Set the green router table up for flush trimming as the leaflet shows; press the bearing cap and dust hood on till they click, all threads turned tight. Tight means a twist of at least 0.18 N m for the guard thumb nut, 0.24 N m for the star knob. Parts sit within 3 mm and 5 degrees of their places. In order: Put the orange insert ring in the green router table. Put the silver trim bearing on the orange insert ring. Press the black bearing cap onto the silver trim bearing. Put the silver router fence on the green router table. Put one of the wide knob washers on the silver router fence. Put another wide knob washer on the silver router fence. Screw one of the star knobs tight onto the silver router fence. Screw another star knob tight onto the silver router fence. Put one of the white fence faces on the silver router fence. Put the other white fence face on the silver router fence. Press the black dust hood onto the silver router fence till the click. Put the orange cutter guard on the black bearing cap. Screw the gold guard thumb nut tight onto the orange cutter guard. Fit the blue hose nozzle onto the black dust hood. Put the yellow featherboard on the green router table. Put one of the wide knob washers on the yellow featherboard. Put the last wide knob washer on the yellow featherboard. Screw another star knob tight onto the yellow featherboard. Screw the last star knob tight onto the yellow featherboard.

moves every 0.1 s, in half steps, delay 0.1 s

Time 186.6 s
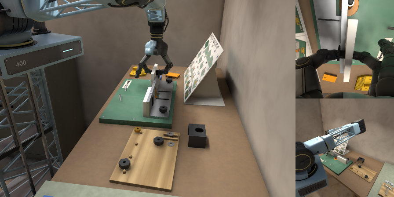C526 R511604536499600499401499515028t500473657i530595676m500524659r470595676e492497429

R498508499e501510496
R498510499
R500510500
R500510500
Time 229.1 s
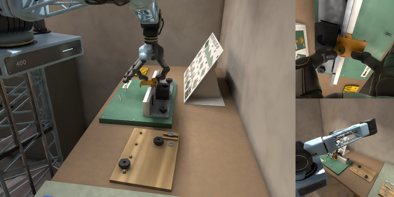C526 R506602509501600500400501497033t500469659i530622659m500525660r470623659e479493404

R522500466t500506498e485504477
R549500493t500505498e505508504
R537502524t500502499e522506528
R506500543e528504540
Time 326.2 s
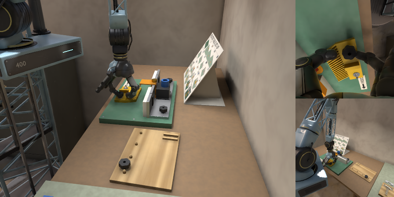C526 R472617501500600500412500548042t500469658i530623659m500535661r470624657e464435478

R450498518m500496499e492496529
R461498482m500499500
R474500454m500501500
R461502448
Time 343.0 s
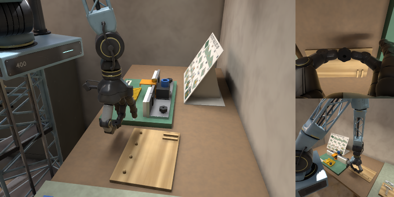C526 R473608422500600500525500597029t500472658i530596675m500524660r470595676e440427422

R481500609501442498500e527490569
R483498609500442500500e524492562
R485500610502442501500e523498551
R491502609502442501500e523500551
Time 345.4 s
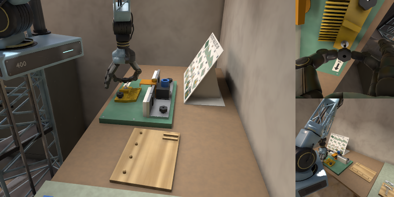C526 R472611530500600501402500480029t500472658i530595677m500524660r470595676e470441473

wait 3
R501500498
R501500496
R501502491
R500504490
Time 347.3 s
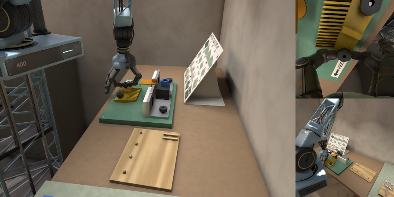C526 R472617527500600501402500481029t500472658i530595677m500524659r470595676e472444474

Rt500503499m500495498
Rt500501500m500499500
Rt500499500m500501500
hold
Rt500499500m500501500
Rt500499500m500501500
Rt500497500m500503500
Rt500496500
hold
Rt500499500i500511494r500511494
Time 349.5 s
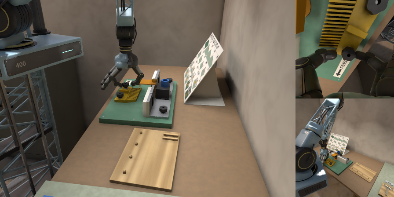C526 R474617530500600499402500480042t500469658i530623658m500534661r470624658e473445475

R447498489e487484518
R474498464m500499500e489486487
R506500450i500501500m500501500
R507502436
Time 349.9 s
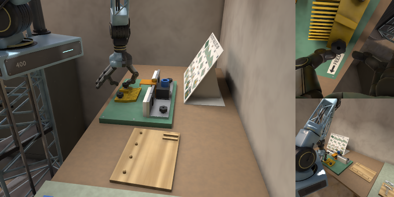C526 R468616531500600500402500480038t500466659i530624657m500528660r470624657e471443479

R506502443t500505499
R533502475t500507498
R550500509t500506498
R525500533t500501499r500501499
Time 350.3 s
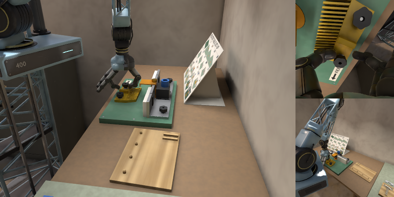C526 R472617521500600500402500480038t500468658i530625657m500529660r470624657e471443471

R495500548t500499500
R493498561
R491500553m500495499
R462500522m500493498
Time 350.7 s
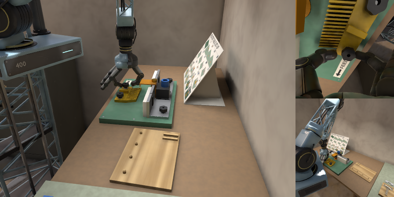C526 R474617530500600499402500480042t500469658i530625657m500534661r470625657e473445475

R448500490
R473498466m500499500
R503500451m500501500
R507502436
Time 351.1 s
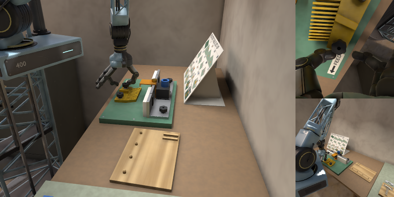C526 R468617531500600500402500480039t500466659i530625657m500528660r470625657e471443480

R508502444t500506499
R533500475
R551500507t500506498
R525500533t500502499
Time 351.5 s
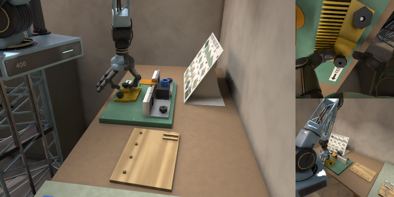C526 R472617521500600500402500480038t500468658i530625657m500529660r470625657e471442473

R495500548t500499500
R492498563m500498500
R490500555
R464502523m500493499
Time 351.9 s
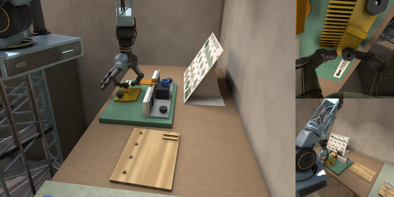C526 R474617530500600499402500480042t500469658i530625657m500534661r470625657e473445476

R448500490m500496499
R474498464m500499500
R505500449
R507502436t500503499m500501500
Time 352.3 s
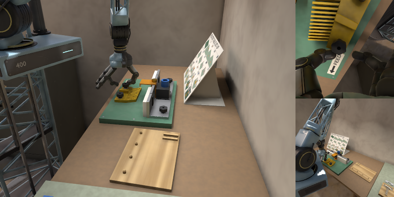C526 R468617531500600500402500480039t500466659i530625657m500528660r470625657e470443481

R507500446t500506499
R533500475t500507499
R551500507t500506499
R525502533t500502500
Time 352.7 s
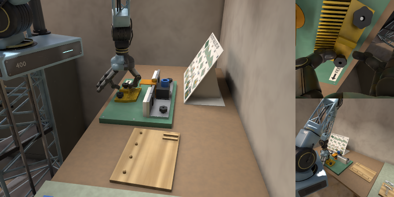C526 R472617521500600500402500480038t500468658i530625657m500529660r470625657e470442474

R494500550t500499500
R493498561
R491500553m500495499e507510532
R464502523m500493499
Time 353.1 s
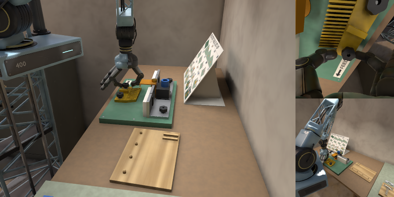C526 R474617530500600499402500480042t500469658i530625657m500534661r470625657e472445477

R448500490m500495499
R473498466m500499500
R503500451m500501500
R507502436t500503499
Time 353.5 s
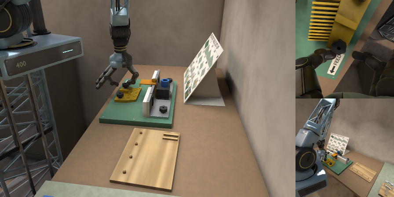C526 R468617531500600500402500480039t500466659i530625657m500528660r470625657e470443481

R506500443
R533500475t500507498
R552500510t500506498
R527502534t500502500
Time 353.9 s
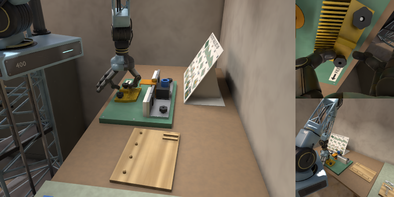C526 R472617521500600500402500480038t500468658i530625657m500529660r470625657e471442474

R495500548t500499500
R491500560
R490500555t500499500m500494499
R464500523m500493498
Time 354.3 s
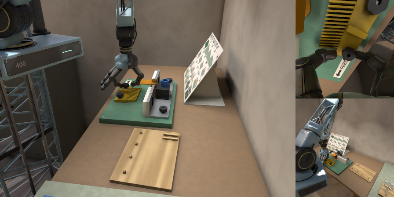C526 R474617530500600499402500480042t500469658i530625657m500534661r470625657e473445477

R448498490
R471498465m500499500
R505500449m500501500
R508502434
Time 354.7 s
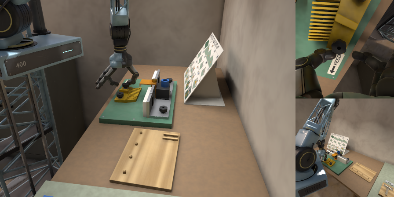C526 R468617531500600500402500480039t500466658i530625657m500528660r470625657e470442482

R506502443t500505499
R532502476t500507498
R550500509
R525500533t500502500
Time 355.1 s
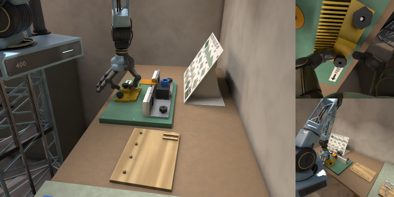C526 R472617521500600499402500480038t500468658i530625657m500529660r470625657e470442475

R495500548t500500501
R493500561m500498500
R491502553t500499500m500495499
R462500522m500493499
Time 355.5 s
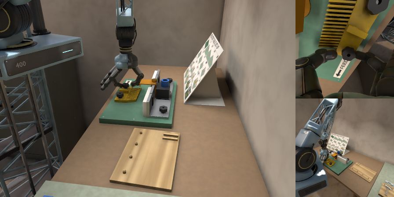C526 R474617530500600499402500480042t500469658i530625657m500534661r470625657e472444478

R448498490
R474498464m500499500
R503500451m500501500
R507502436
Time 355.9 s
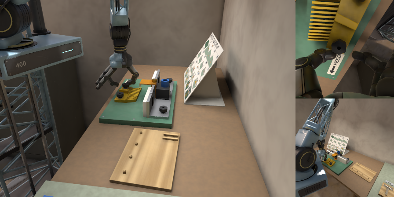C526 R468617531500600500402500480038t500466658i530625657m500528660r470625657e470442483

R506502443t500505499
R533502475t500507499
R554500500t500506499
R538500505t500502500
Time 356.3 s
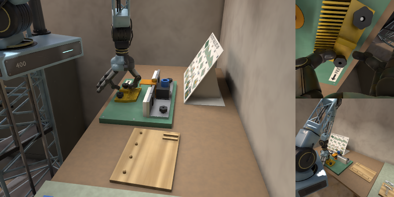C526 R472617521500600500402500480038t500468658i530625657m500529660r470625657e470442476

Rt500499500
Rt500499500
hold
R499500509
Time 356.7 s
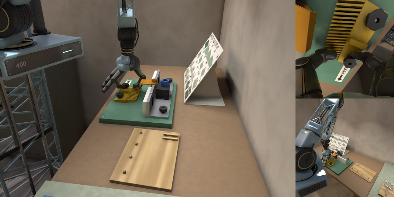C526 R477617522500600499402500480037t500469658i530625657m500529660r470625657e471443473

R489500529501500498500
R485500548
R492498563
R490500555m500494499
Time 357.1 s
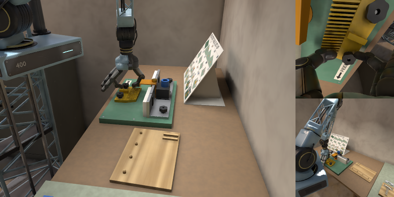C526 R475617526500600500402500480042t500469658i530625657m500535661r470625657e471443478

R464500523m500492498e495496528
R448500490e487486518
R474498464m500499500e489486495
R503500451502500501500m500501500e495490472
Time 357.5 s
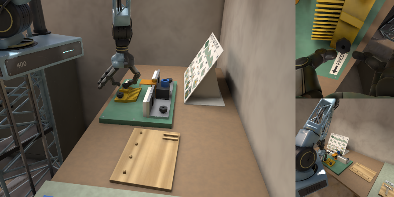C526 R469617532501600500402501480036t500469658i530625657m500528660r470625657e470443484

R508502437e495492462
R508500444
R535500476t500506498
R550500509t500506498
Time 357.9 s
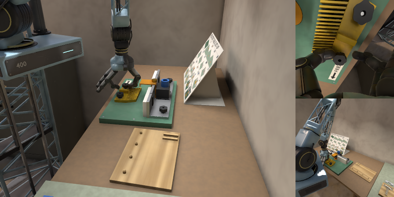C526 R470617522500600500402500480040t500465659i530625657m500529660r470625657e469441478

R525502533t500502499
R495500548
R493500561t500499501
R491502553m500494499
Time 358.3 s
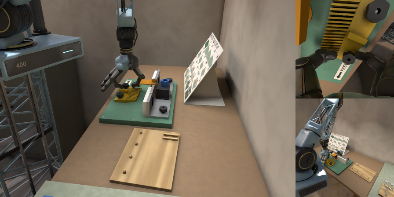C526 R475617527500600501402500480041t500470657i530625657m500534661r470625656e471443477

R464500523m500493499
R448498490m500495499
R473498466m500499500
R505500449
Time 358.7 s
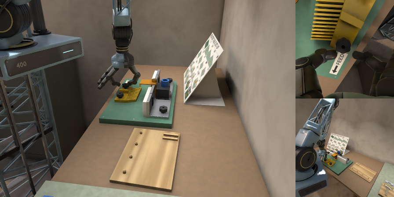C526 R469618532500600500402500480036t500469658i530625657m500528660r470625656e470442485

R508502437t500502499m500501500
R508500444
R535500476t500506498
R550500509
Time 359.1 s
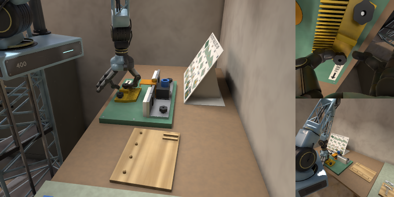C526 R470617522500600501402500480040t500465659i530625657m500529660r470625656e469441479

R525502533t500502499
R495500548t500499500
R493500564t500499500
R491502557m500494499
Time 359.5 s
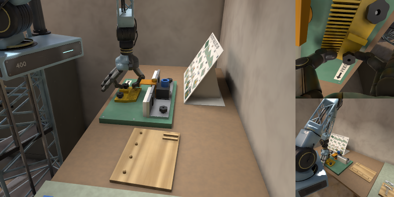C526 R475617526500600500402500480042t500469657i530625657m500535661r470625656e471443477

R464500523m500492498
R448498490
R471498465m500499500
R503500451
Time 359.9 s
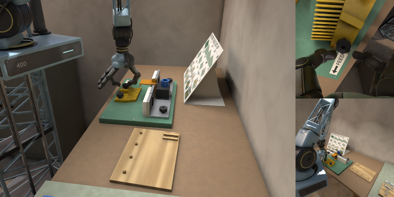C526 R469618532500600500402500481037t500469657i530625657m500528660r470625657e469442486

R508502437t500502500m500501500
R503500441t500505499
R512498469t500507499
R525500503500496500500t500507498
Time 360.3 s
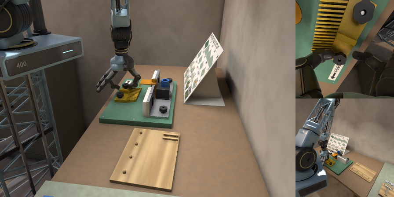C526 R470618522500600500402500480041t500464659i530625657m500529660r470625656e468440480

R515502533500480500500t500502499
R499500539500466500500
R496498526498458499500t500499500
R499498509500462500500
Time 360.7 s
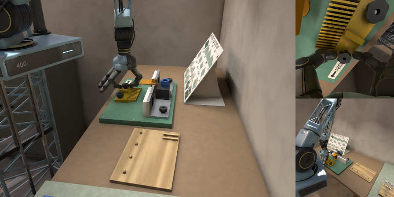C526 R472618526500600500406500467036t500470657i530625657m500529660r470625656e471443479

R500500497500478500500
R500500497
hold
hold
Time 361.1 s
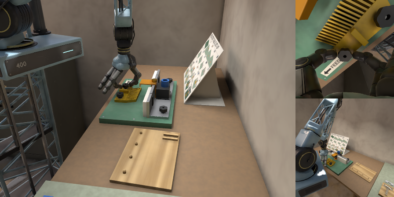C526 R472618527500600500413500451037t500469658i530625657m500529660r470625656e471444478

Rt500503500m500497500
Rt500505500m500495500
hold
Rt500504500m500501500
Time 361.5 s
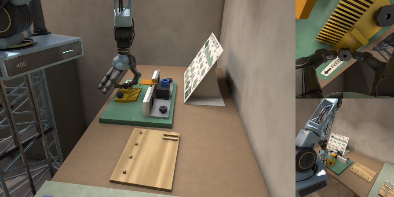C526 R472618527500600500413500451033t500471658i530625657m500527660r470625656e471444478

Rt500502499i500498501m500493497r500498502
Rt500508496i500494505m500483492r500493506
Rt500514492i500493506m500474486
Ri500492506m500475486r500492506
Rt500515493i500492506m500474487r500492506
